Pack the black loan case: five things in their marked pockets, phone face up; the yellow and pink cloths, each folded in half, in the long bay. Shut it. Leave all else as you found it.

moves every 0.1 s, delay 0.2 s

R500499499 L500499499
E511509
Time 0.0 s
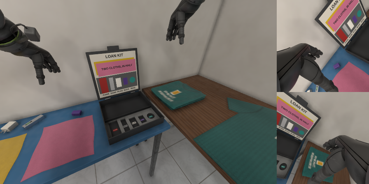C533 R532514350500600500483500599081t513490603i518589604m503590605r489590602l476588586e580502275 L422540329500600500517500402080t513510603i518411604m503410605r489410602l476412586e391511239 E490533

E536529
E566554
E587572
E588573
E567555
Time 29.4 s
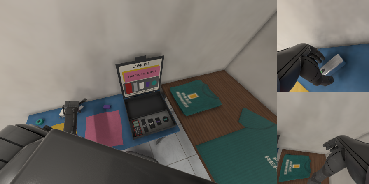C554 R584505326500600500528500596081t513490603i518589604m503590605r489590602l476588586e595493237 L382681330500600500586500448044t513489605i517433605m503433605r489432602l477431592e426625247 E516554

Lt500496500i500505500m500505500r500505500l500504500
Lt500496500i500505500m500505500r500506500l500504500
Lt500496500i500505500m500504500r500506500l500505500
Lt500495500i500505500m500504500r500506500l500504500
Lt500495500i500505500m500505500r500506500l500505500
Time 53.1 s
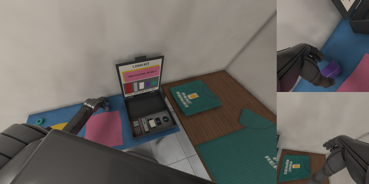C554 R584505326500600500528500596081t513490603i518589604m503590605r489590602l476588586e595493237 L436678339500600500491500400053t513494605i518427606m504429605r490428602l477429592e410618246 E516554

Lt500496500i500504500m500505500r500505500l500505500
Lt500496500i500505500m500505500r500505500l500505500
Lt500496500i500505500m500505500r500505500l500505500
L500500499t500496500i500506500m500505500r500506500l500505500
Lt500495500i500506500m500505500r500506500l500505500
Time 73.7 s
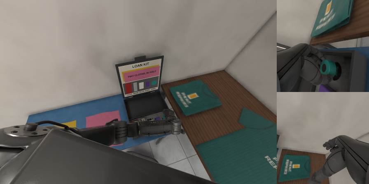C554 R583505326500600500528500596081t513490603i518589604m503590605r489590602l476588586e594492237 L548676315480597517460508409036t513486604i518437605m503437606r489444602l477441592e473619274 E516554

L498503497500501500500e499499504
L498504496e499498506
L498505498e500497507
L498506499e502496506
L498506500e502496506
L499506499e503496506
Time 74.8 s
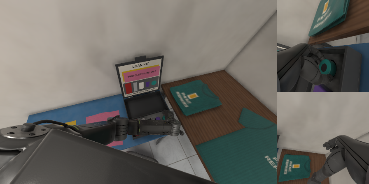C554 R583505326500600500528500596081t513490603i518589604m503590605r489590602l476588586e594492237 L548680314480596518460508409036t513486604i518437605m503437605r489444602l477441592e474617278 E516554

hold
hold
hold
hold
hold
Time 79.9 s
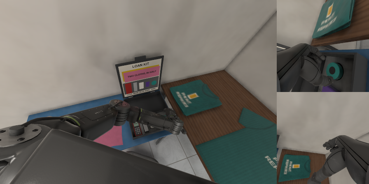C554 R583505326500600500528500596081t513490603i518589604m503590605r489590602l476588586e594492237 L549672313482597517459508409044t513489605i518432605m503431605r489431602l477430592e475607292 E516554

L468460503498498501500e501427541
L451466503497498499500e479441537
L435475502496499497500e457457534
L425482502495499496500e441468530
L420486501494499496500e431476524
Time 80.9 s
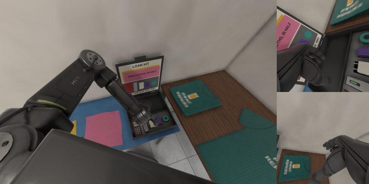C554 R583505326500600500528500596081t513490603i518589604m503590605r489590602l476588586e594492236 L506652315491599509461504408045t512489605i518432605m503431605r489432602l477430592e451567320 E516554

L422490500495500495500e384501455
L427491500496500495500e391502441
L440492500497500496500e414500441
L455494500498500497500e440499450
L473496500
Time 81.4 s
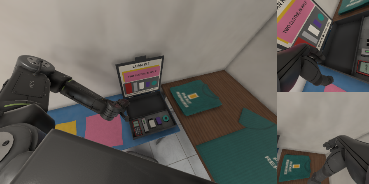C554 R583505326500600500528500596081t513490603i518589604m503590605r489590602l476588586e595492236 L475649315498600501462500407045t512489605i518432605m503431605r489432602l477430592e408565309 E516554

L487497500
hold
hold
hold
hold
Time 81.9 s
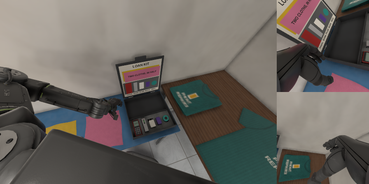C554 R584505326500600500528500596081t513490603i518589604m503590605r489590602l476588586e594492237 L466647316500600500462500407045t512489605i518432605m503431605r489432602l477430592e392564296 E516554

hold
hold
L501500499
hold
hold
hold
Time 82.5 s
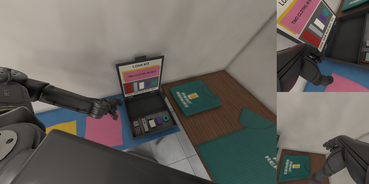C554 R584505326500600500528500596081t513490603i518589604m503590605r489590602l476588586e595492237 L466647316500600500462500407045t512489605i518432605m503431605r489432602l477430592e392564296 E516554

hold
R502500497
R507504495499501501500
R515510491498503501500
R524519485497505503500e514507486
R533528478496506504500e520510479
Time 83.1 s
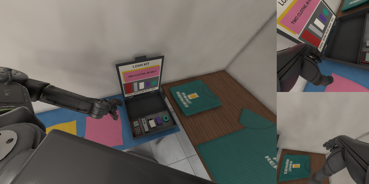C554 R585506325499600499528501596081t513490603i518589604m503590605r489590602l476588586e595493236 L466647316500600500462500407045t512489605i518432605m503431605r489432602l477430592e392564296 E516554

R540539471495507506500e526515473
R544552465493508508500e531522468
R543565458491508511500e534530464
R537579453489508515500e536538461
R524593448487506519500e536547459
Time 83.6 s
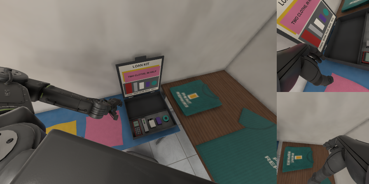C554 R599521315492599493537510592081t513490603i518589604m503590605r489590602l476588586e604498227 L466648316500600500462500407045t512489605i518432605m503431605r489432602l477430592e392564296 E516554

R505604444485503523500e536557459
R483611442485499527500e533567461
R465609445488497529500e529578465
R462603458494498527500e523589471
R473594481501502519500e516593481
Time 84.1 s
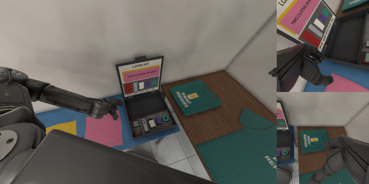C554 R603561293462589477535537586081t513490603i518589604m503590605r489590602l476588586e619519210 L466648316500600500462500407045t512489605i518432605m503431605r489432602l477430592e392564296 E516554

R484587502504506511500e509591495
R484581515503508505500e502581509
R473575520499508502500e498571522
R459568522496505499500e495562534
R447560524495502496500e492553545
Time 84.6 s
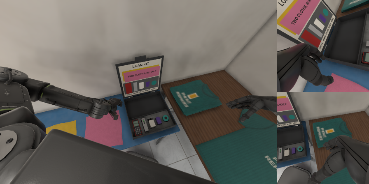C554 R593599289441578480530544584081t513490603i518589604m503590605r489590602l476588586e625555203 L466647316500600500462500407045t512489605i518432605m503431605r489432602l477430592e392564296 E516554

R439551525496499493500e489544554
R434543526498496491500e487534560
R433534525501494488500e485523564
R434527523504492485500e484513565
R439520521507491483500e482503565
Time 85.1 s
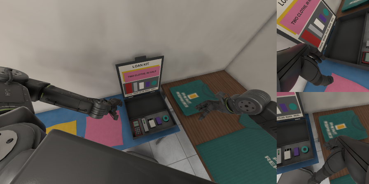C554 R570623299446580475533548582081t513490603i518589604m503590605r489590602l476588586e622578220 L466648316500600500462500407045t512489605i518432605m503431605r489432602l477430592e392564296 E516554

R445515518510490482500e481495563
R453511515512490482500e480489558
R461508512513489483500e480483553
R469505510513490483500e480480548
R476503508513490484500e481478542
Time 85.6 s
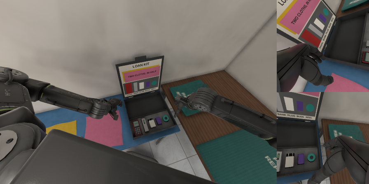C554 R548631307470593479530530590081t513490603i518589604m503590605r489590602l476588586e615580247 L466648316500600500462500407045t512489605i518432605m503431605r489432602l477430592e392564296 E516554

R482502507512491486500e481478536
R487501506511492488500e484479529
R492500505510494490500e486479524
R495499504508495492500e489484518
R497499503506496494500e492487513
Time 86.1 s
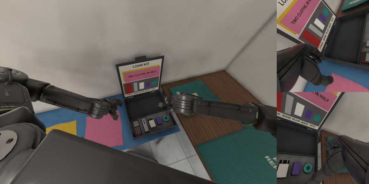C554 R539633312493599493522508597081t513490603i518589604m503590605r489590602l476588586e607571264 L466648316500600500462500407045t512489605i518432605m503431605r489432602l477430592e392564296 E516554

R499499501504497496500
hold
hold
hold
hold
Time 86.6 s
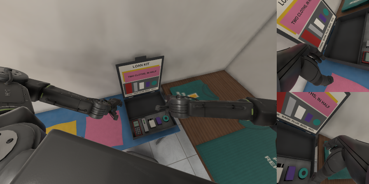C554 R539633313500600500518500598081t513490603i518589604m503590605r489590602l476588586e604566269 L466648316500600500462500407045t512489605i518432605m503431605r489432602l477430592e393564296 E516554

hold
hold
R500500498
hold
hold
R500499498
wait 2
R503509499500495499500t500501500i500499500m500499500r500499500l500499500
R506521499500489498500t500506501i500494501m500493500r500493500l500495503
R510538499501479497500t500511501i500488501m500488500r500488500l500492504
R513551499501472496500t500508501i500493501m500488500r500488500e508511488
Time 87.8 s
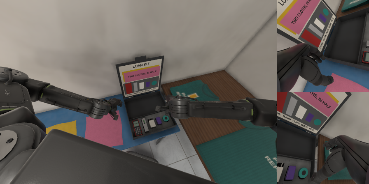C554 R539634313501600500515500599081t513490603i518588605m503589605r489589602l476587586e604567269 L466648316500600500462500407045t512489605i518432605m503431605r489432602l477430592e393564296 E516554

R516561498501466495500t500506500i500495500m500495500r500495500l501494503e505514489
R517565498502463494500t500501500i500499500m500501500r500497500l500498501e502514492
R517563498502465494500t500511501i500494500m500499500l500498501
R515557498501469495500t500502500i500499500m500498500l500499500
R511546498501478497500t500508500i500497500
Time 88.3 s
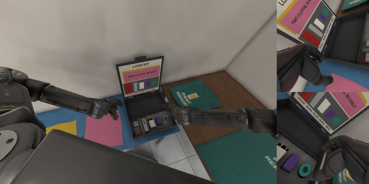C554 R544656313507600503473499596065t513500604i518578605m503579605r489577602l477579590e606572265 L466648316500600500462500407045t512489605i518432605m503431605r489432602l477430592e392564296 E516554

R507536498501486498500t501518498i500491500m500494499
R503530498t500498500i500500499m500499500
R502526499i500502500
R501524499500499500500
R500521499e491514501
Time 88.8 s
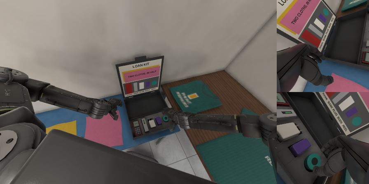C554 R548674313510599506449500586048t513512605i518572605m503574605r490576602l477575592e604579263 L466648316500600500462500407045t512489605i518432605m503431605r489432602l477430592e392564296 E516554

R500514499
R500507499
hold
hold
hold
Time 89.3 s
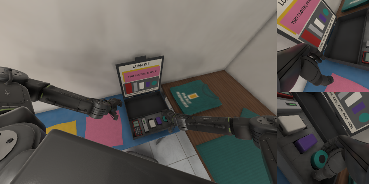C554 R548681313510599506449500586059t513504605i518575606m503575605r490576602l477575592e602584263 L466648316500600500462500407045t512489605i518432605m503431605r489432602l477430592e392564296 E516554

hold
R501499497
R502499495
R503499494
R503500494
R503500494
R502500495
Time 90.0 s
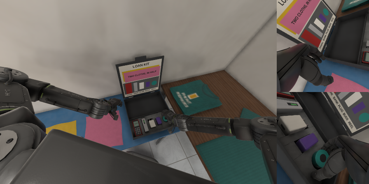C554 R548681312510599506449500586059t513504605i518575606m503575605r490576602l477575592e602585262 L466648316500600500462500407045t512489605i518432605m503431605r489432602l477430592e392564296 E516554

hold
hold
hold
R499493501
R499485504
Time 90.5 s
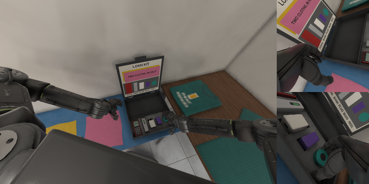C554 R549681311510599506449500586059t513504605i518575606m503576605r490576602l477575592e603585261 L466648316500600500462500407045t512489605i518432605m503431605r489432602l477430592e392564296 E516554

R499473505500501500500
R498464503500503501500
R494453502500511502500e509473505
R489445501499521504500e508475504
R485439501499532505500e504479506
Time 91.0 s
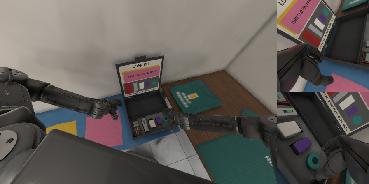C554 R548672312510599506451500587059t513504605i518575606m503576605r490576602l477575592e605580262 L466648316500600500462500407045t512489605i518432605m503431605r489432602l477430592e392564296 E516554

R482436500499538506500e499485508
R482439499499539506500e496489510
R484445498499535506500e491491513
R488457499499528505500
R491469499499520503500e491491513
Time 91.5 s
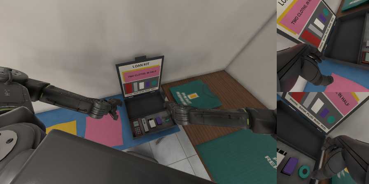C554 R542647313504600502495499600059t513503605i518575606m503576605r490576602l477575592e607572265 L466648316500600500462500407045t512489605i518432605m503431605r489432602l477430592e392564296 E516554

R494482499499512502500e493492510
hold
hold
hold
hold
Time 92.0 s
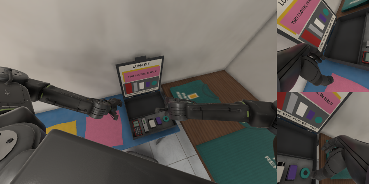C554 R539638313500600500518500598059t513503605i518575606m503576605r490576602l477575592e604569269 L466648316500600500462500407045t512489605i518432605m503431605r489432602l477430592e393564296 E516554

B499502503
B496507512
B491513524
B486520537
B482527548
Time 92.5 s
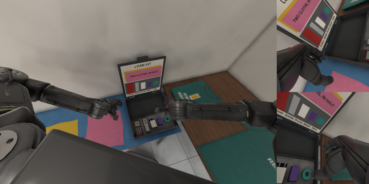C555 R538638313499600500518500598059t513503605i518575606m503576605r490576602l477575592e603568268 L466648316500600500462500407045t512489605i518432605m503431605r489432602l477430592e392564297 E516554

B479533558
B475536566
B472539571
B471541575
B471542577
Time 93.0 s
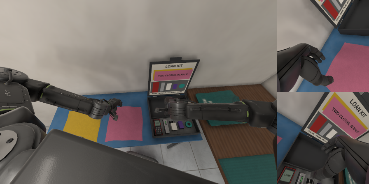C555 R538638312500600500518500598059t513503605i518575606m503576605r490576602l477575592e607568266 L466648315500600500462500407045t512489605i518432605m503431605r489432602l477430592e397564298 E516554

B471541576
B472539572
B475536566
B478532559
B481527550
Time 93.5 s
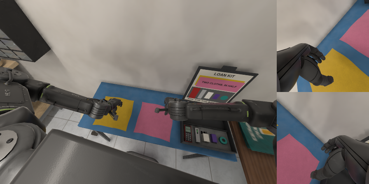C555 R539637313500600500518500598059t513503605i518575606m503576605r490576602l477575592e608568266 L467648315500600500462500407045t512489605i518432605m503431605r489432602l477430592e398564298 E516554

R503500499 B486522539
B491515526
B495508513
hold
hold
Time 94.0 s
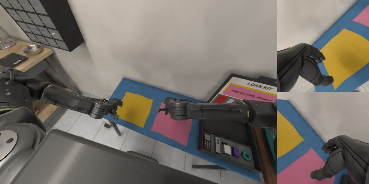C554 R540637313500600500518500598059t513503605i518575606m503576605r490576602l477575592e606568268 L467648316501600500462500407045t512489605i518432605m503431605r489432602l477430592e395564297 E516554

hold
hold
hold
hold
hold
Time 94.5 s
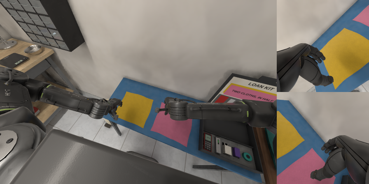C554 R538638313500600500518500598059t513503605i518575606m503576605r490576602l477575592e603568269 L466648316500600500462500407045t512489605i518432605m503431605r489432602l477430592e392564296 E516554

hold
R500501499t500499500i500501500l499500500 L501500500
R494505502t500503500i500496500m500495500r500495500l500496500 L501502506
R487511507500501500500l500496500 L501506514500501500500e502505501
R476520514501503500500m500495500r500495500l500498499e472512521 L502511526501502500500
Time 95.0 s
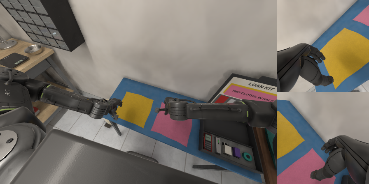C554 R538638313500600500518500598060t513503605i518576606m503576605r490576602l477574592e603569269 L466648316500600500462500407045t512489605i518432605m503431605r489432602l477430592e392564296 E516554

R467528521501504500500t500503500i500496500m500496500r500496500e459512529 L503516537501503500500
R459535526501504500500t500503500i500496500e448517531 L503520547501504500500
R455540528501504500500l499501499 L503522552501505499500
R456543526501504500500t500499500i500500499 L503525550501504499500
R460543523502504500500t500507499i500496499m500497499 L503527543502503499500
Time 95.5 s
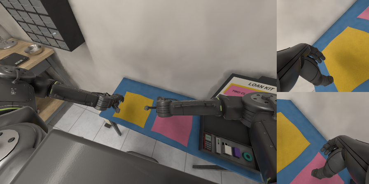C554 R525650322500600500523500597048t513508605i518569606m503569605r490569602l477570591e587575279 L467655332500600500458500409045t512489605i518432605m503431605r489432602l477430592e397566300 E516554

R470541517502503500500t500501500i500499500m500499500 L503529532502502500500
R479540511502503500500t500504500i500497501m500499500 L503531523501502500500
R488539506t500499500i500502500m500501500 L502533514
R494538503m500501500 L502535508501501500500
R497533501i500502500 L501533503e516522502
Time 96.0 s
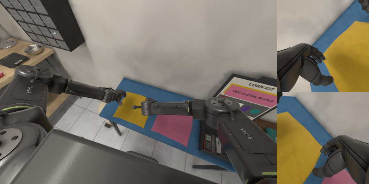C554 R513666329501600501527499596043t513511605i518566606m503567605r490569602l477570591e571586281 L469666345501600501455501411045t512489605i518432605m503431605r489432602l477430592e405571304 E516554

R499527499 L501527500
R500517499 L500516499
L500508498
R501502499
hold
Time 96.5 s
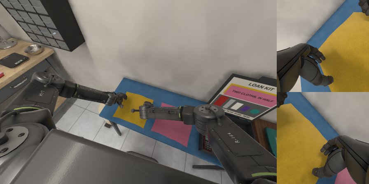C554 R512678330500600501527498596045t513511605i518568605m503568605r490569602l477570591e564594278 L469678347501600501454502411045t512489605i518432605m503431605r489432602l477430592e410579305 E516554

hold
R501508498 L501507499
R501516498 L501515499
R500519498 L500518499
R500516498 L500516499
R501512498 L500512499
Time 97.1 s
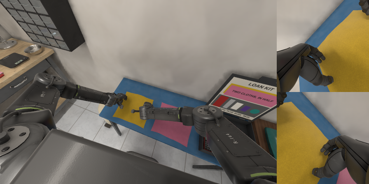C554 R512681330500600502527498596045t513510605i518568605m503568605r490569602l477570591e563596277 L468681347501600501454502411045t512489605i518432605m503431605r489432602l477430592e411581305 E516554

R501508498 L501508499
R501505499 L501505498
hold
L500503499t501500500
Lt502501500m500501500
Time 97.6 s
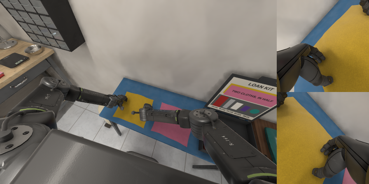C554 R512685330500600502527498596045t513511604i518568605m503568605r490569602l477570591e560599276 L469685347501600501454502411045t512489604i518432605m503431605r489432602l477430592e413585305 E516554

hold
hold
R501503499
R501502499
Lt503500500
L500502498t503500501
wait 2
Rt500500501
L500502499
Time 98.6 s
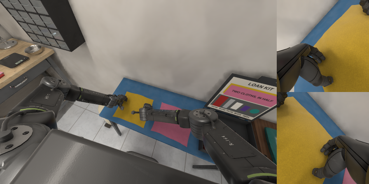C554 R512685330500600501527499596045t513510604i517568605m503568605r490569602l477570591e560599277 L469685348501600501454501411045t512489605i518432605m503432605r489432602l477430592e413585305 E516554

Lt503500500
R501502499 Lt504500500
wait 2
Rt500505500i500495500m500495500r500494500l500493500 Lt501494500i500506500m500506500r500506500l500506500
Rt500511499i500489500m500489500r500489500l500488500 Lt500489500i500511500m500511500r500511500l500512500
Ri500488500m500488500r500488500l500487500 Lt500488500i500512500m500512500r500512500l500512500
Rt500508500i500488500m500488500r500488500 Lt501500500i500511500m500512500r500511500l500511500
Rt501506499i500498499m500500499r500495500 Lt501495499i499500500m500500499r500504500l500503500
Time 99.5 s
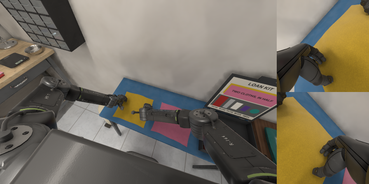C554 R512685330500600501527499596037t512512605i518561606m503561605r490562602l477562592e560599277 L468685348501600501454501411037t512488605i518439605m503438606r489439603l476438592e413585305 E516554

Rt501512498i500496498m500500499r500496500l500496500 L501502500t501488498i499502499m500500499r500504500l501503500
Rt501517497i500495498m500499499r500497500l500496500 Lt502483498i500503499m500500499
Rm500497500
Rm500498500 Ll500501500
R501501500t500496501i500501502m500498501r500501500l500501500 L501502501t502487498i500503500m500503500r500502500l500502500
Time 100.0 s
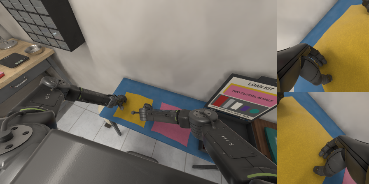C554 R512685330500600501527499596023t512518604i518552604m503555604r490552602l477553592e560599277 L468685347501600501454501411025t512483604i517447604m503444604r489447603l477446592e413585305 E516554

R501500500500500500500t500500501i500504501m500501500r500499500l500499500 L501500500500500500500t500501500i500499501m500500501r500500499l500501500
Rt501504500i500500501m500499500r500498500l500498500 Li500500501m500503501
Rt501510498i500497499m500498500r500496500l500497500 Lt500496499m500499500r500502500l500502500
Rm500497500 Lt501490498i500502499m500500499
Rt501509498i500495499m500497500l500498500 Lt501487497i500503498m500501499r500503500l500502500
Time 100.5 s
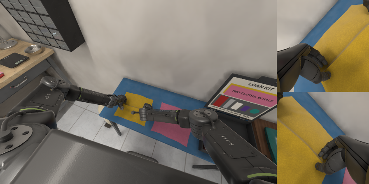C554 R512685330500600501527499596015t513524604i517551605m503553604r490550602l476552591e560599276 L468685347501600501454501411018t513479604i518449605m503447605r489448602l477447592e413585305 E516554

Rm500497499r500498500l500498500 Lt501490498
Rr500498500l500498500 Lt500495499l500501500
R500500498t500502500i500498500m500497500r500498500l500498500 L500500498t500499500i500501500
R500501498r500498500l501498500 L500500498501500500500r500501500l500501500
Ri500497499m500498500 Lm500501500l500501500
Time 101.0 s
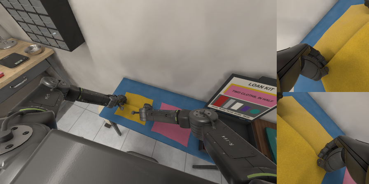C554 R512685330500600501527499596002t514534602i518547604m503549604r490547602l476548592e560599276 L468685347501600501454501411004t513466602i518452603m503448604r489451602l477449592e413585304 E516554

R500500498t500503499i500496499m500498500r500498500l500498500 L500499499t500499500
Rl500498500 Lr500501500
R500498498r500498500 L500498499i500501500l500501500
R500496498 L501496499m500501500
R501494499m500498499l500499500 L501493499r500501500
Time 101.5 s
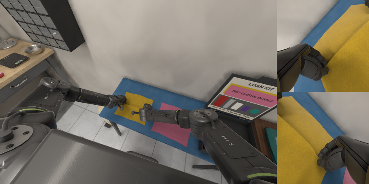C554 R511685329500600501527499596000t514534602i518546605m503548605r490544602l477545592e560599276 L468685347501600502454502411003t513466602i518453603m503448604r489453602l477451592e413585304 E516554

R501490499 L501490499t500499500i500501500m500501500l500501500
R501488499 L501487498
R501486499 L500486499i500501500m500501500
R501487499m500499500 L500486499t500499500i500502500r500501500l500501500
R501491499 Lm500501500
